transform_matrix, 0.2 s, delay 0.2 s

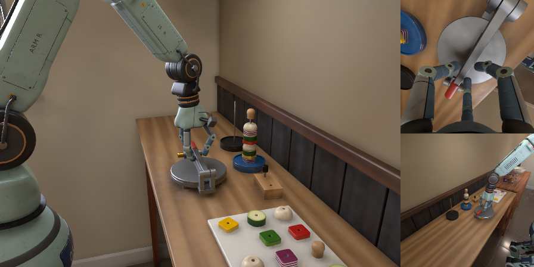R 421 118 936, 11 -1 -99, -98 15 -11, 33, tips 0 -25 146, 20 12 146, -21 13 146. Base. Camera 151 -691 1311, 31 88 -35, 94 -34 -2
matrix: -0.154 -0.982 0.108 0.421 -0.988 0.154 -0.009 0.118 -0.007 -0.108 -0.994 0.936; gripper: 0.033; thumb: 0.000 -0.025 0.146; index: 0.020 0.012 0.146; middle: -0.021 0.013 0.146
base: 0.000 0.000 0.000

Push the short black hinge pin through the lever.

matrix: -0.506 -0.856 0.104 0.448 -0.862 0.507 -0.026 0.094 -0.030 -0.102 -0.994 0.975; gripper: 0.034; index: 0.022 0.013 0.146; middle: -0.021 0.012 0.146
